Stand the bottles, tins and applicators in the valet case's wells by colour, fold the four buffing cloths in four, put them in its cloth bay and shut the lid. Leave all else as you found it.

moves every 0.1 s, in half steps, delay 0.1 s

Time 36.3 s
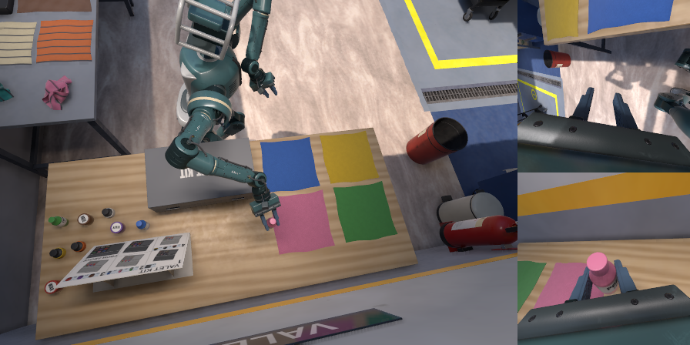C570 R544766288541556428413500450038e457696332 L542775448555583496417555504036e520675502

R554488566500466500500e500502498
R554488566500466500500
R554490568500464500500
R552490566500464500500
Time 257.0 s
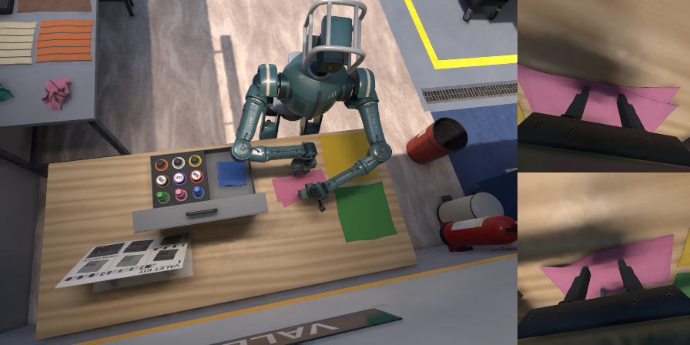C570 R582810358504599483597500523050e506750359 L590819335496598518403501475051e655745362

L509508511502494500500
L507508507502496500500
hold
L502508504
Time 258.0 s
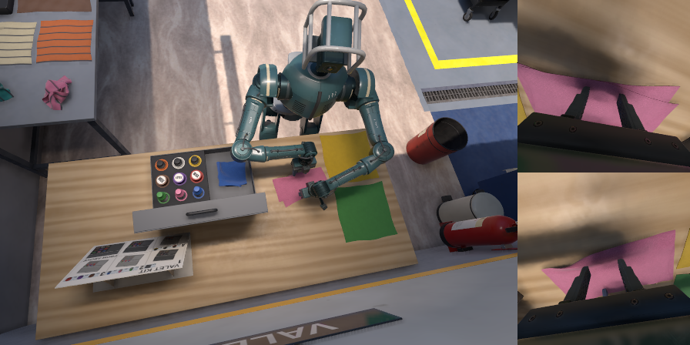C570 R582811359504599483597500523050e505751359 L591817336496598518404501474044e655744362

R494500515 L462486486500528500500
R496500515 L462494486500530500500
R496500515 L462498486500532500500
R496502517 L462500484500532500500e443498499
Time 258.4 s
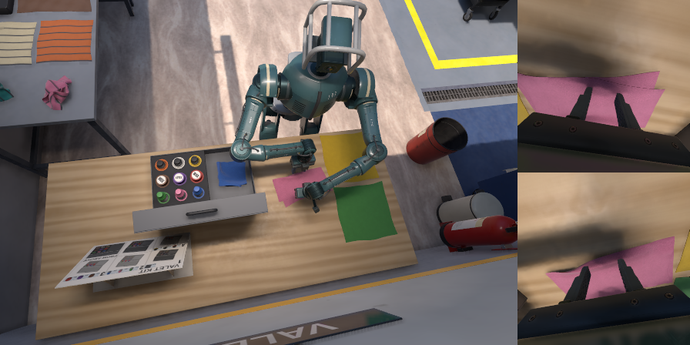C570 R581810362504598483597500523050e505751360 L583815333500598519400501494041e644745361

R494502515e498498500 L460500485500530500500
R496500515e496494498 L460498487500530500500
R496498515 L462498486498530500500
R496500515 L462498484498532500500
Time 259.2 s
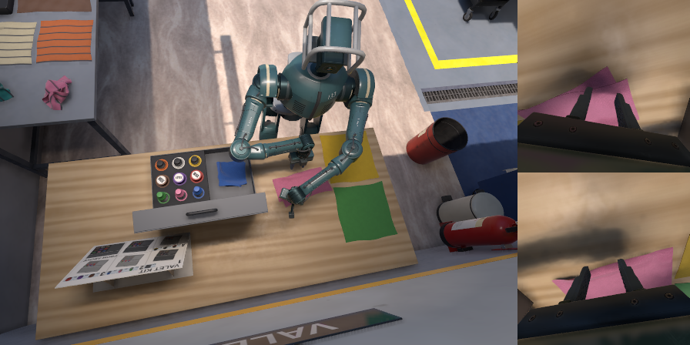C570 R579811367504599483597500523050e504751360 L567815327507598518407500537041e619747364

L496528498
L496524500
L498516500
L498510500
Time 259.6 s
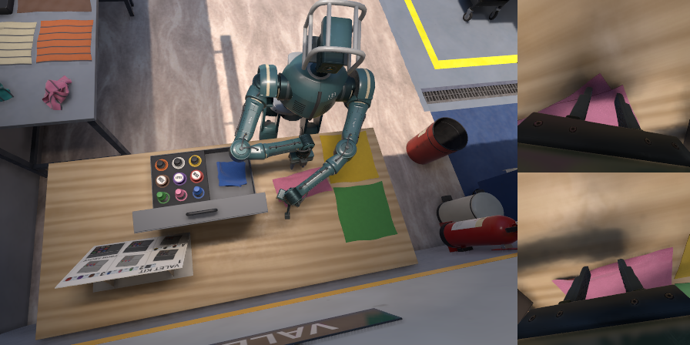C570 R579811367504599483597500523050e504751360 L566819326508598517408501538041e617750365

L500508500
hold
hold
L500508500502500500494
hold
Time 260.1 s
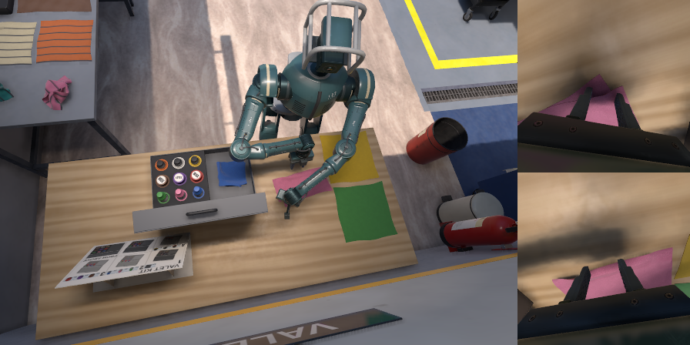C570 R580811367504599483597500523050e504751360 L565820326507598517408500539038e617750365

hold
hold
L502508500500500500495
hold
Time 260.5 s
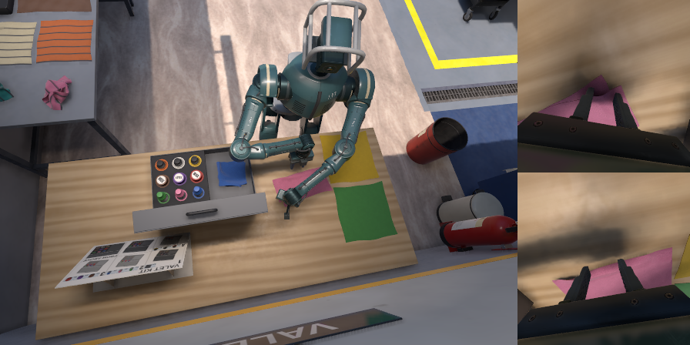C570 R579811367504599483597500523050e504751360 L565820326507598517408500539031e617750365

hold
hold
L502508500500498498494
hold
hold
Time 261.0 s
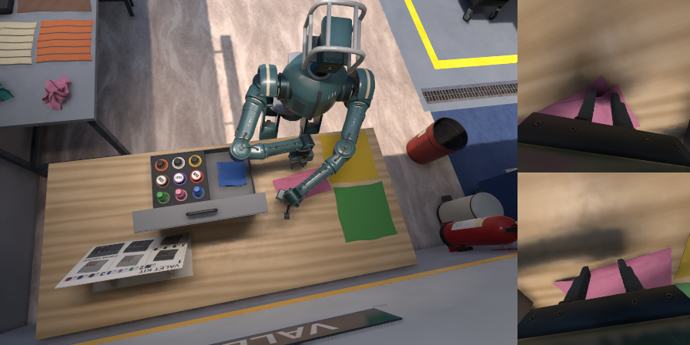C570 R579810367504599483597500523050e504751360 L565820326507598517408500538025e616750366

L502508500500500500500
L502508500500500500494
hold
hold
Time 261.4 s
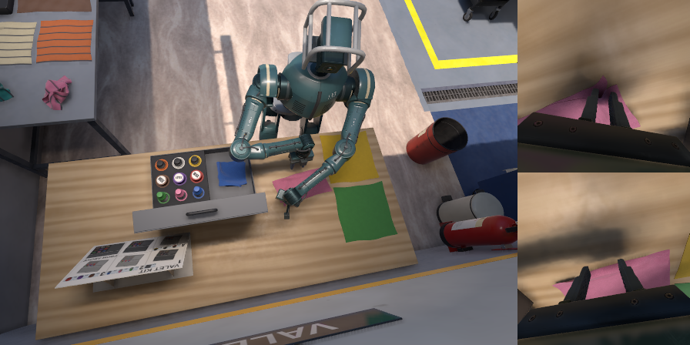C570 R579810367504599483597500523050e504751360 L565820326507598517408500538020e617750365

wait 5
L502492500
L506476501500498500500
L525464503498490500500e550470484
L545462509496480500515e580462478
L564474512494472501500e603466482
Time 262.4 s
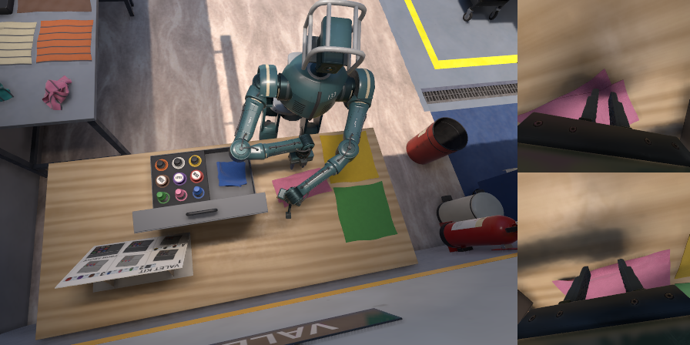C570 R579810367504599483597500523050e504750360 L569814327507598516406501534019e626745362

L570486516492468501500e607474489
L574492515492468499500e602480498
L575494517492468499500e593482503
L573496521492470501500e590484509
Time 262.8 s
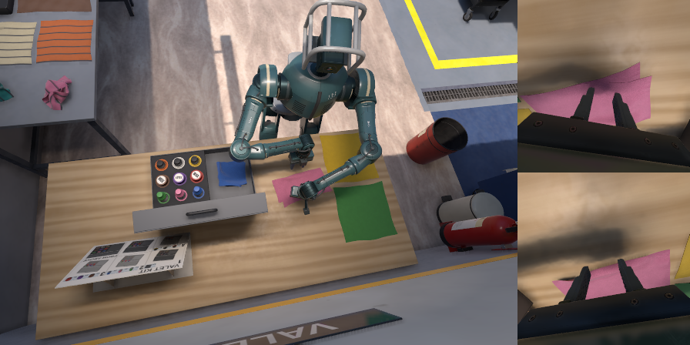C570 R579811367504599483597500523050e504751360 L584811330504599511401502512034e648740361

L570502526494470501500e584488514
L568508530494472501500e577490517
L565512535494474501500e577492523
L565516539494476501500e569494524
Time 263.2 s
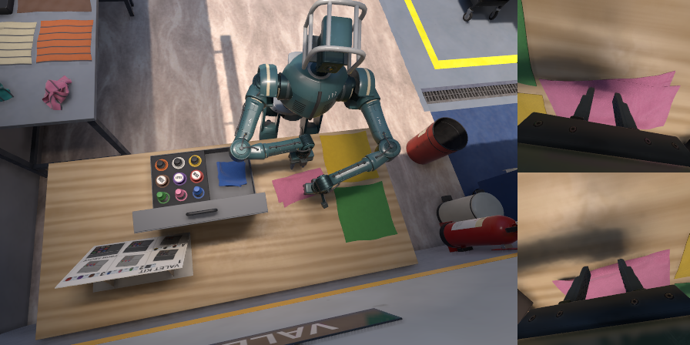C570 R579811367504599483597500523050e504751360 L599812336501600505400502490034e665737365

L563516537494478499500
L548510529496482498500
L533508520498488500500
L515504508500494500500
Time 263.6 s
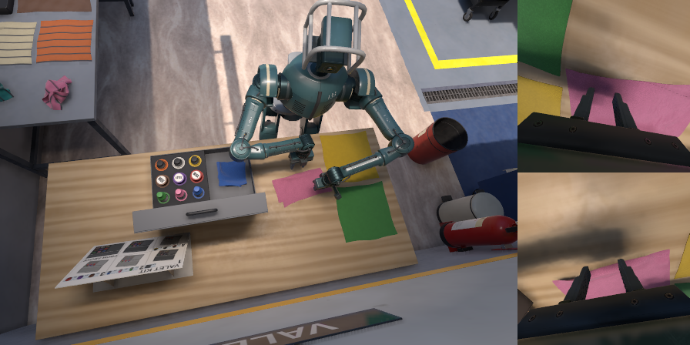C570 R580810367504599483597500523050e504751360 L610815343501600501403501475034e677737370

L506502501
hold
hold
L500512500
L500524500
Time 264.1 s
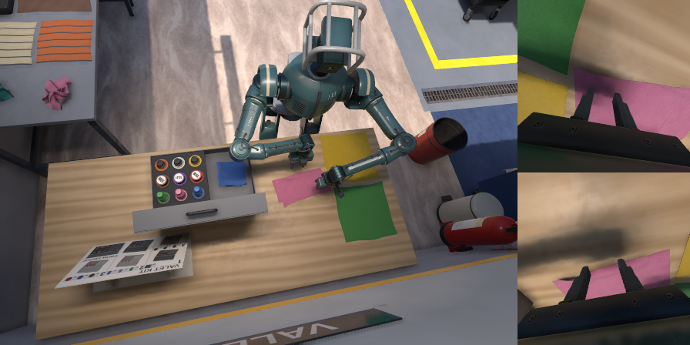C570 R579811367504599483597500523050e504751360 L611815343501600501403501474034e677737370

L500526500
L500520500
L500514500
L500508500
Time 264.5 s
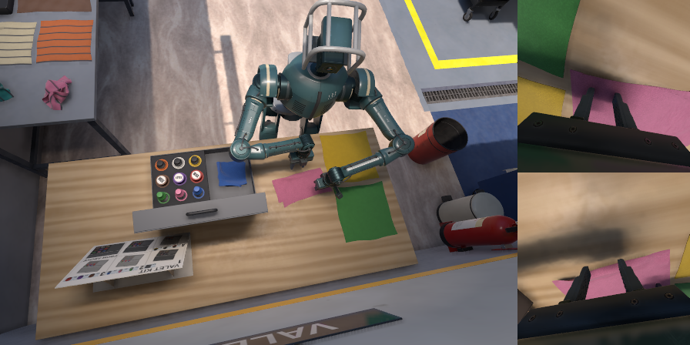C570 R579810367504599483597500523050e504750360 L611820343501600501403501474034e677740370

hold
L500508500500500500493
hold
hold
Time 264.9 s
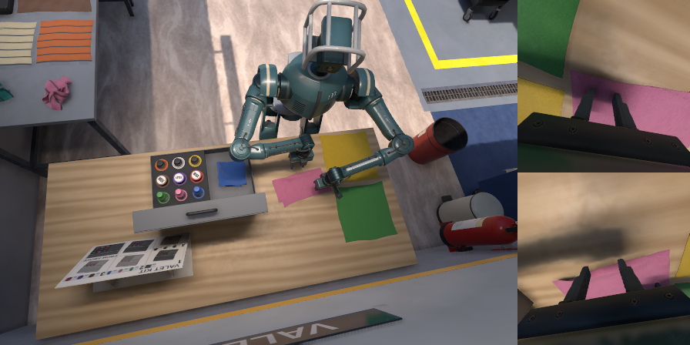C570 R579811367504599483597500523050e504751360 L611820343501600501404501474028e676740370

L502508502500500500497
L502508502502500500493
hold
L500508502500500502497
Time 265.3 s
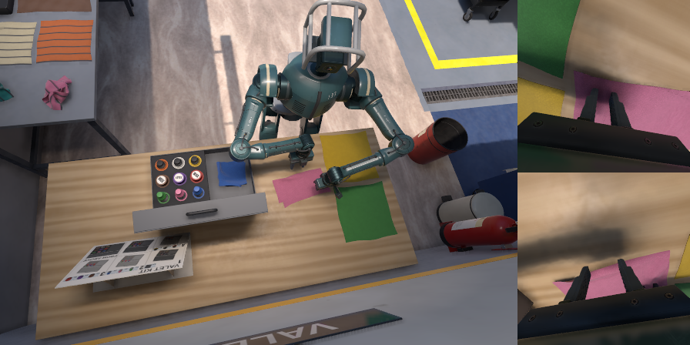C570 R579811367504599483597500523050e504751360 L611820343501600501404502474022e676740370

hold
L500508502502500500494
hold
L500508502502500500494
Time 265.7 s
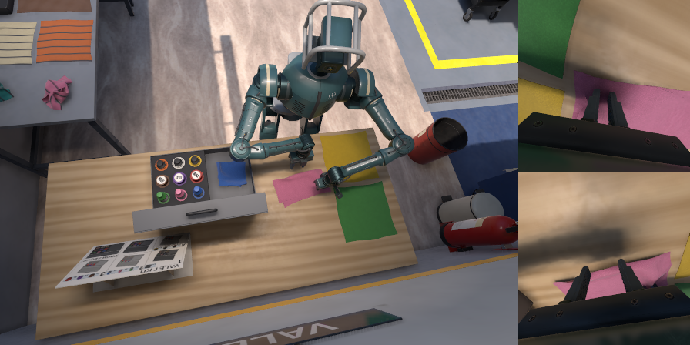C570 R579811367504599483597500523050e504751360 L611820343501600501404501474015e676740370

hold
L502508502500500500496
hold
hold
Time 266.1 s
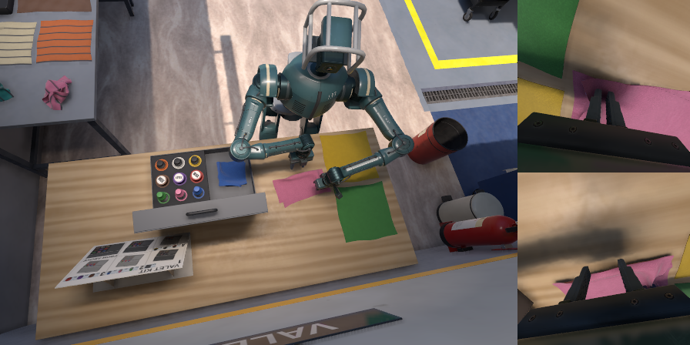C570 R579811367504599483597500523050e504751360 L611820343501600501404501474010e676740370

hold
L501496506502500500497
L501486510502500500497
L502486516500500500497
L500494518500500500497
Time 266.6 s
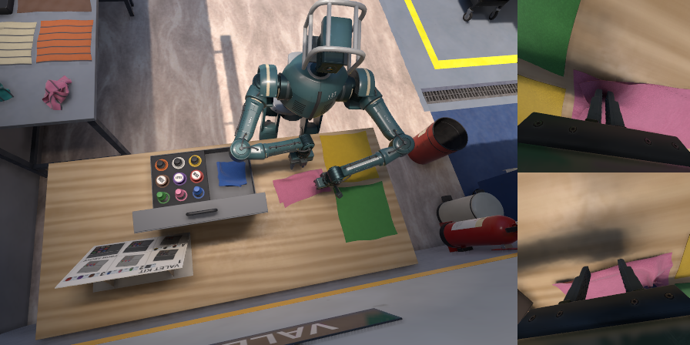C570 R579811367504599483597500523050e504751360 L611818345501600501404501474003e677739370

L500502520
L500506518
L501506512
L501504506500500500497
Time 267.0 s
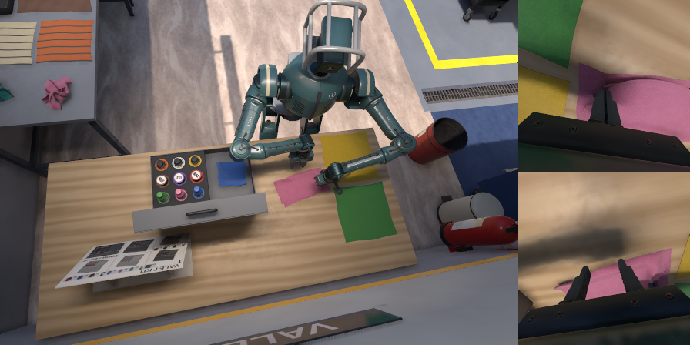C570 R579810367504599483597500523050e504750360 L611818348501600501404501474002e678739371

L500502502
hold
L500502500500500500504
hold
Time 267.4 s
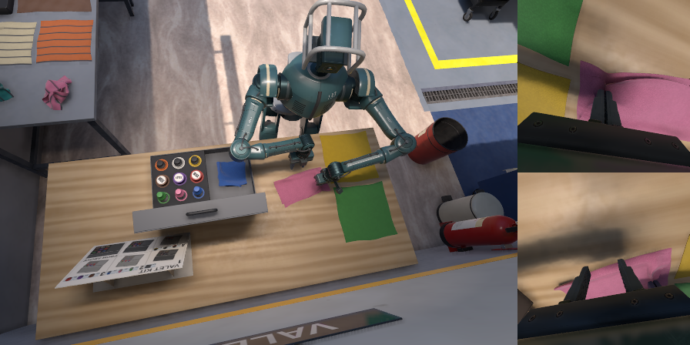C570 R579811367504599483597500523050e504750360 L611818349501600501403501474002e679739371

hold
hold
L500510504
L501516508500500500512
L505514507
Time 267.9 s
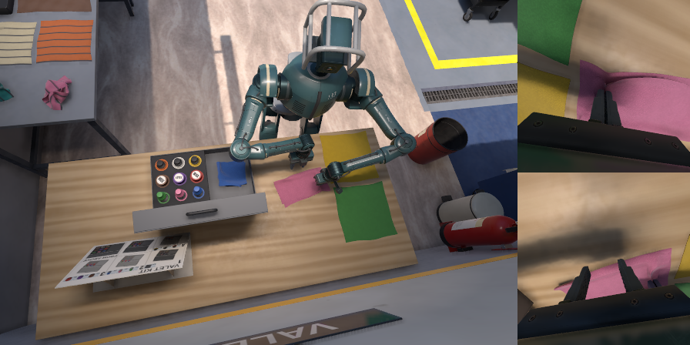C570 R579811367504599483597500523050e504751360 L611820350501600501403501474011e679740371

L509506505500498500511
L513506505
L513506505502500500509e508496503
L512506503e504494503
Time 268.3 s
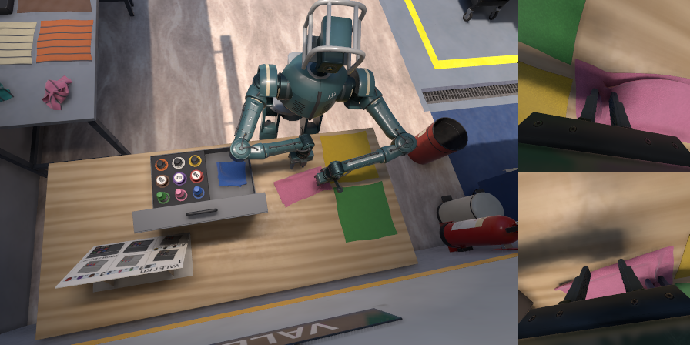C570 R579810367504599483597500523050e504750360 L613820350501600501404501473030e680739372

L512506503500500500508
L513506505500500500500
L513506505
hold
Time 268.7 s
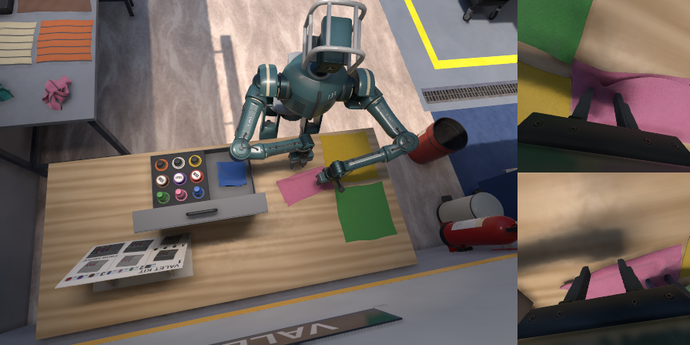C570 R579811367504599483597500523050e504751360 L615820351501600501404501474037e682739373

hold
hold
L502494500
R502500500 L502482498
R505500495500498500500 L493470489502498502500
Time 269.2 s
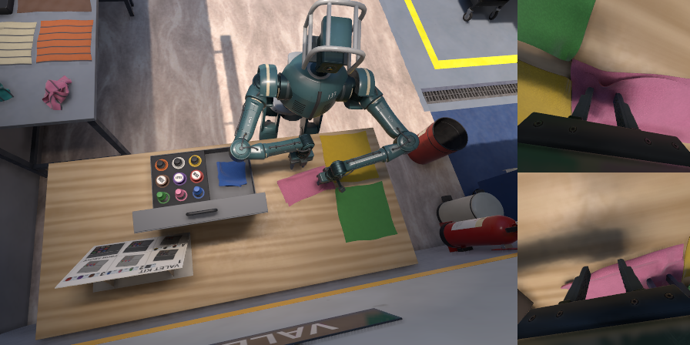C570 R579811367504599483597500523050e504751360 L616819351501600501404501474038e682738373

R509500491500494500500 L483464480504496502512
R514502486500492500500 L470478471508494503500
R518502484500490500500 L462494466511492505500
R520502483500488500500 L460504467513492505500
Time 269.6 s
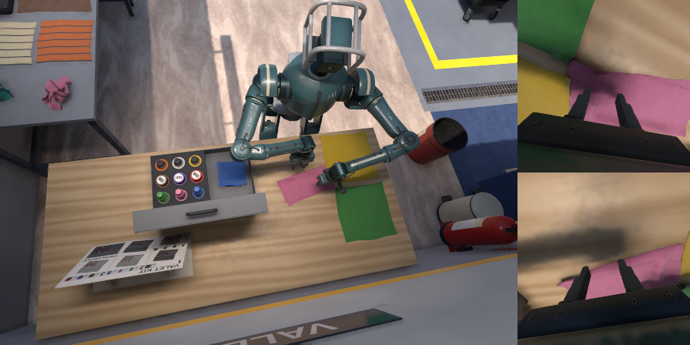C570 R582811365505599483596500527050e506750359 L611814346499600506404501470050e677737370

R520500483500488500500 L458504465512492503500
R520502481500488500500 L458506467510492503500
R518502482500488500500 L460506467511492505500
R514502486500490500500 L469504474509492505500
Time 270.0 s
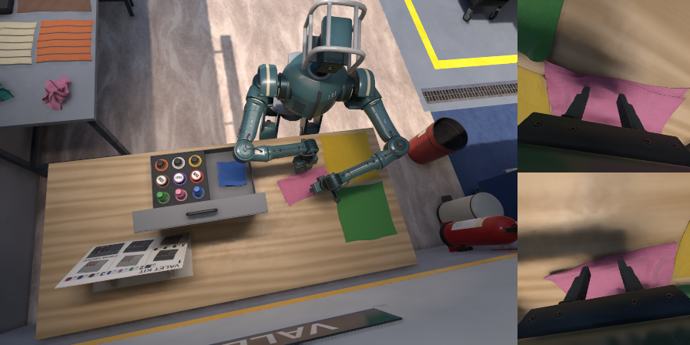C570 R586811361506599484593500536050e509750358 L602815339496599514406502465050e667741366

R511500491 L480504482
R505500495500498500500 L491502491
L498500498500500500500
L500500500
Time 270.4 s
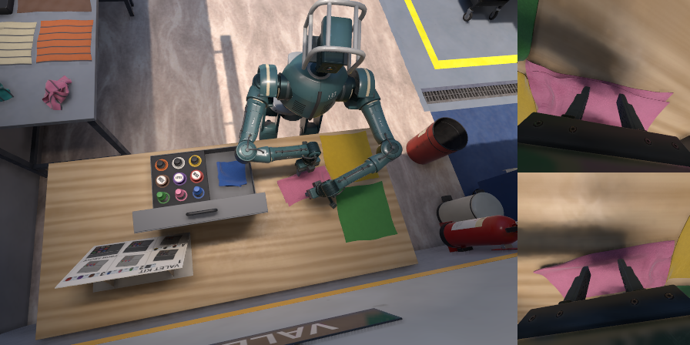C570 R588811359506599485592500539050e510750358 L599815336494598517407501462050e664742365

hold
hold
R500516500 L502510500e500498500
R500532498 L502520498e498504500
R502536498 L502522498e498508500
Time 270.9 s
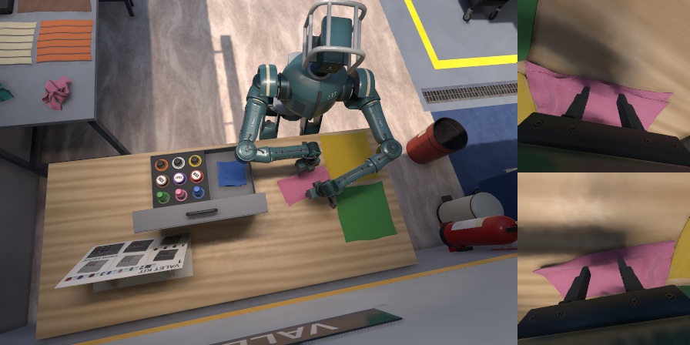C570 R588813359506599485592500539050e510752358 L599817336494598517407501462050e664743364

R502530498 L502520498
R500522498 L502516500
R500514498 L502510498
hold
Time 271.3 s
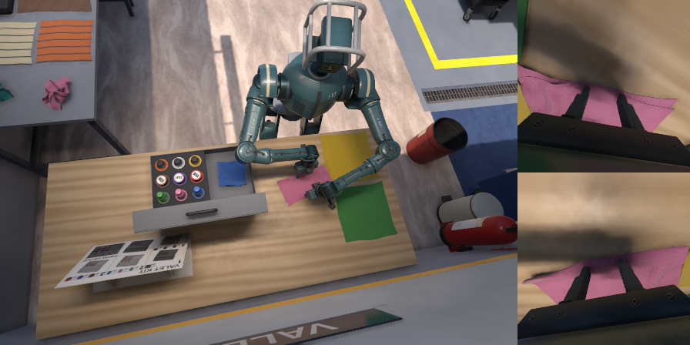C570 R588819359506599484592500539050e511754359 L599819336494598517407501462050e663744364

hold
hold
R500506500500500500493 L502508498500500500494
hold
L502508500500500502493
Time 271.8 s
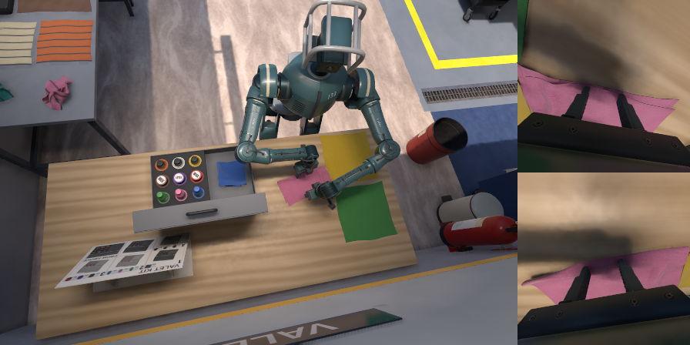C570 R588819359507599484592500539045e511754359 L599819335495598517407502462044e663744364

R500504498500500500494 L502508500
L502508500500500500497
hold
hold
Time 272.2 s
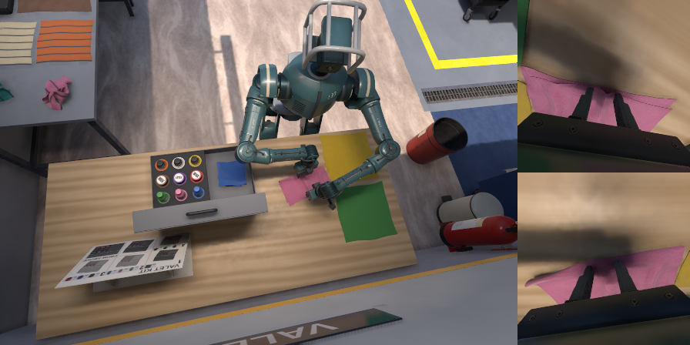C570 R588819359507598484592500539038e511754359 L599819335495598517407502462038e663744364

R500504500500500500494 L500508500500500502494
hold
hold
L500508500500500500500
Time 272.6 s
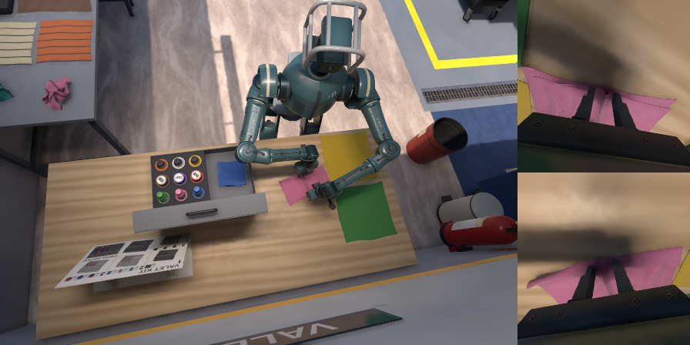C570 R588819359507598484592500539032e511754359 L599819335494598517407501462032e663744364

R498504500502500500493 L500508500500500500494
hold
hold
hold
R500504498500500502494 L500508500500500500493
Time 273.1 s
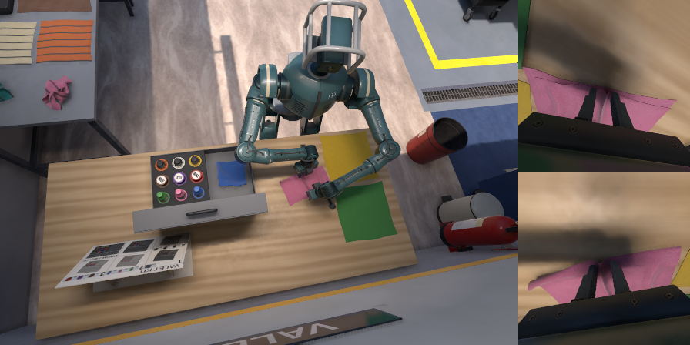C570 R588819359507599485592499539025e510754359 L599819335495598517407502462027e663744364

hold
R500504500500500500500
hold
hold
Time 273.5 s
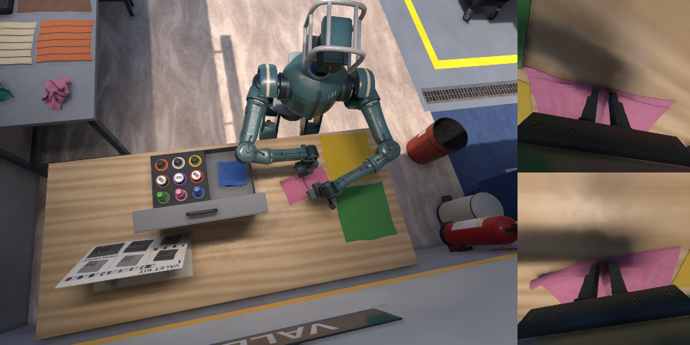C570 R588819359507599484592500539020e511754359 L599819335495598517407502462020e663744364

R498504500500500500494 L498508500500500502494
hold
hold
L500508500
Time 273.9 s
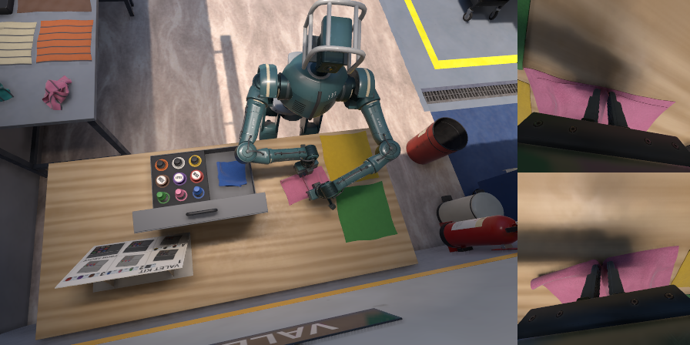C570 R588819359507598484592500539014e510754359 L599819335495598517407501462015e663744364

R498504500500500500495 L500508500500500500495
hold
R500504500502500502497 L500508500500500500497
hold
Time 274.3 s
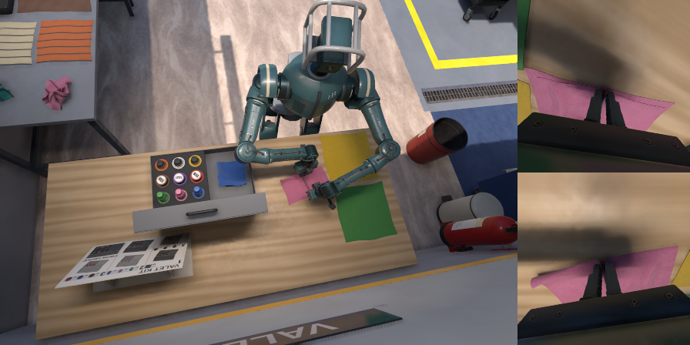C570 R588819359507598484592500539003e510754359 L599819335495598517407501462006e663744364

R500504500500500500497 L502508500502500500497
hold
L502508502
R500504500502500500504 L502508502500500500500
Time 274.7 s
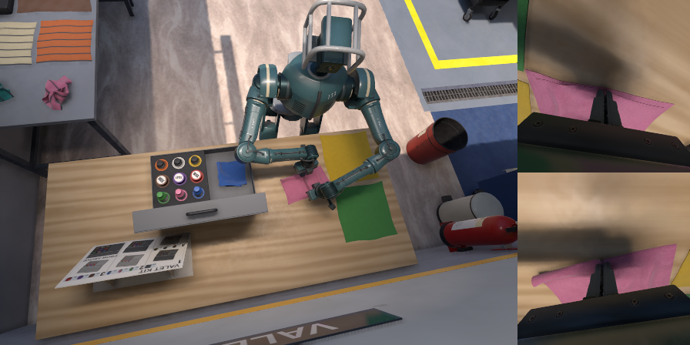C570 R588819359507598484592500539002e510754359 L599819335495598517407502462003e663744364

hold
L502508502500500500504
hold
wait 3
R500504500500500502512
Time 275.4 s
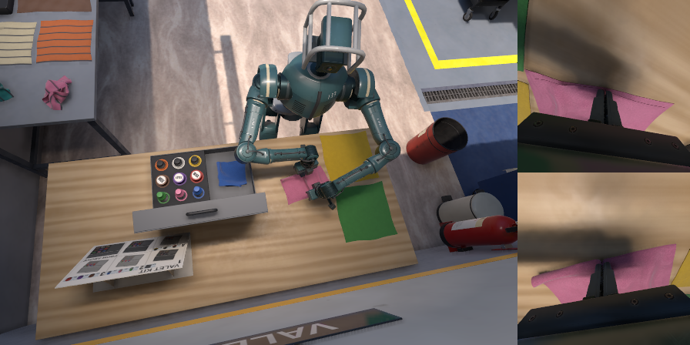C570 R588819359507599484592499539002e510755359 L599819335494598517407501462003e663744364

R500502500500500502521
hold
hold
hold
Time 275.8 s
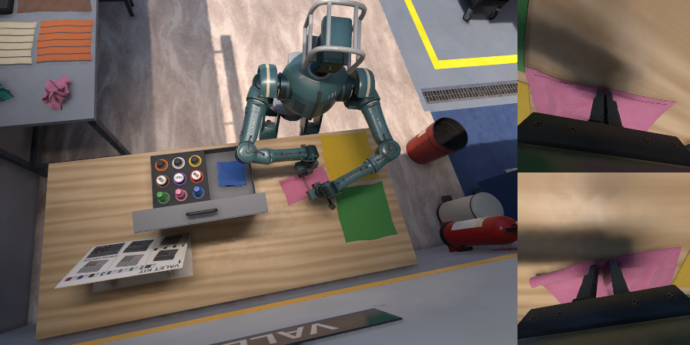C570 R588819359506599484592500539023e511754359 L599819335494598517407501462003e663744364

hold
hold
R500502500500500500509
hold
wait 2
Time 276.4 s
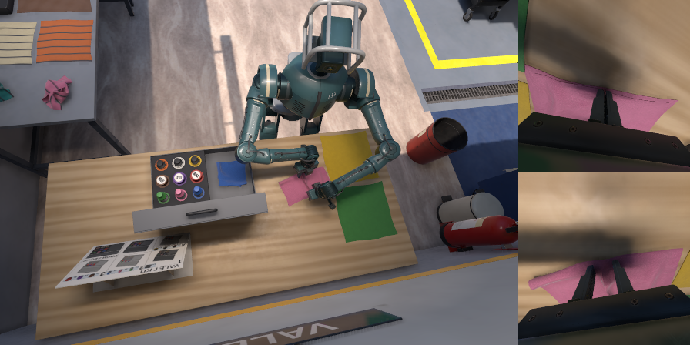C570 R588819359507599484592500539032e511754359 L599819335494598517407501462003e663744364

R500502500500500500509
hold
hold
hold
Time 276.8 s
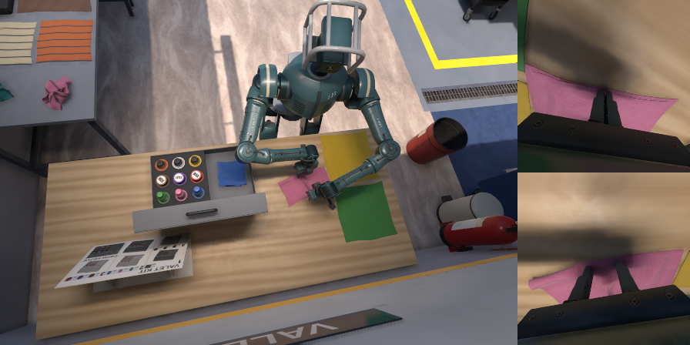C570 R588819359507599484592500539041e511754359 L599819335494598517407501462003e663744364

R500502498500500500509
hold
hold
hold
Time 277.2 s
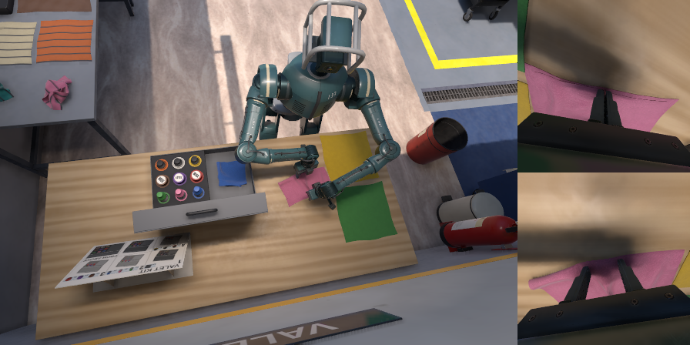C570 R588819359507599484592500539049e511754359 L599819335494598517407501462003e663744364

R500500500 L502506502
R498490502 L502502502
R498478504 L502498502
R497468506 L500496502
R495470509 L498494504
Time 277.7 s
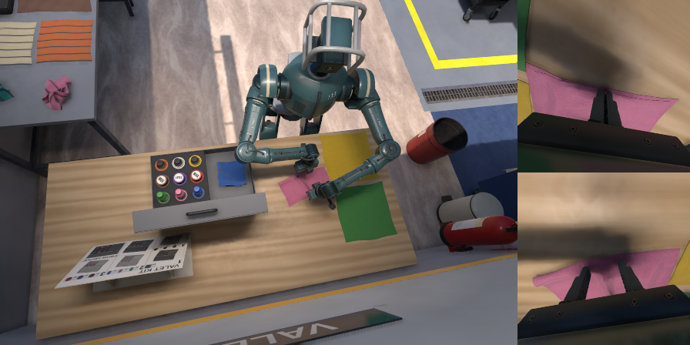C570 R588815360507599484592500539050e510753359 L599819335494598517407501462003e663744364

R497480506 L497494508
L495498511
L495502511
L495504511
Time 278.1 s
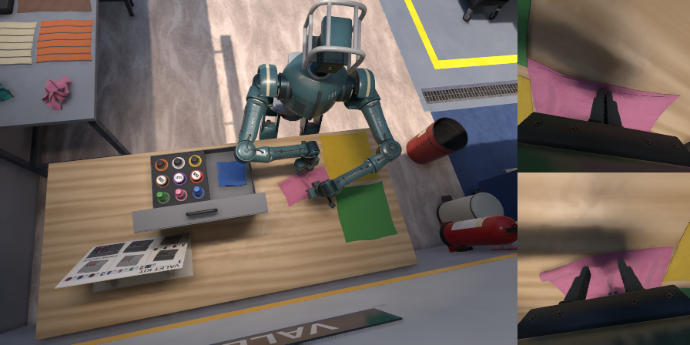C570 R587812361507599484592500539050e510751358 L598818337495598517407501462003e664743365

L497502506
hold
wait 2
L500506500
L500510500500500500511
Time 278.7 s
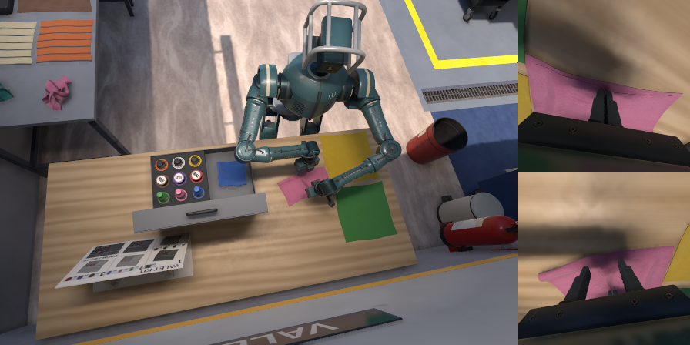C570 R587812361507599484592500539050e510751358 L598819338495598517407501462003e664744365

L500510500
L500506502
hold
L502506502502500500510
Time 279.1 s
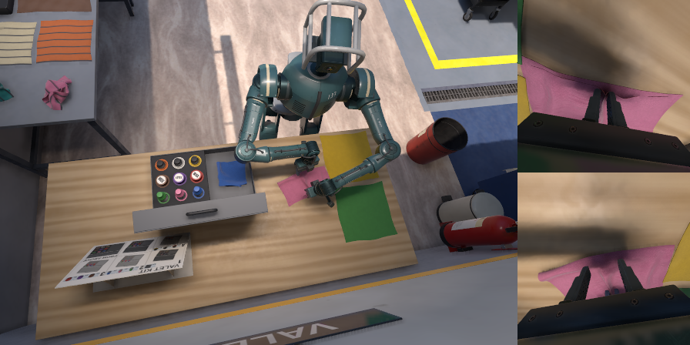C570 R587812361507599484592500539050e510751358 L598819338494598517407501462013e664744365

hold
hold
hold
L502506502500500500509
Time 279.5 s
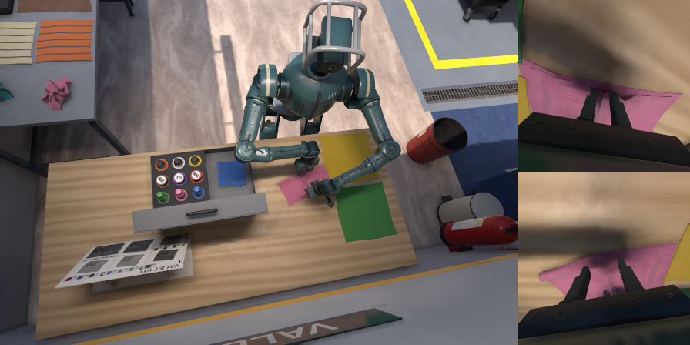C570 R587812361507599484592500539050e510751358 L598819338494598517407501462023e664744365

hold
hold
hold
L502506502502500500509
hold
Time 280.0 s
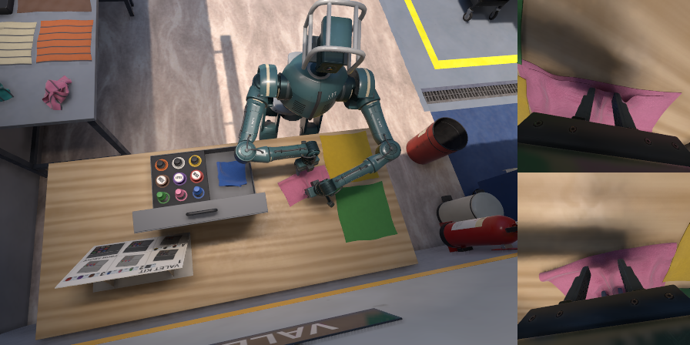C570 R587812361507599484592500539050e510751358 L598819338494598517407501462036e664744365

hold
hold
L502506502500500500510
hold
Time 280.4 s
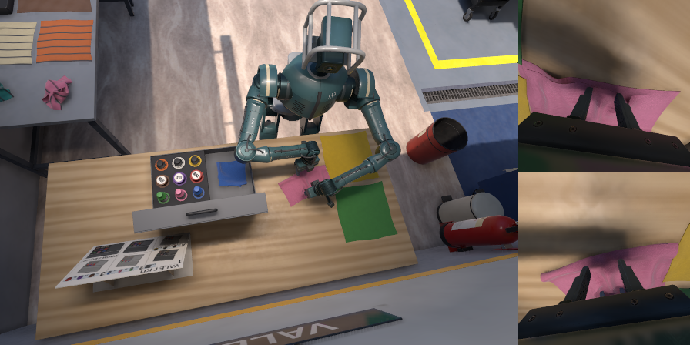C570 R587812361507599484592500539050e510751358 L598819338494598517407501462045e664744365

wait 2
L502504502
L502496502
L502486500
L503488494504500502500
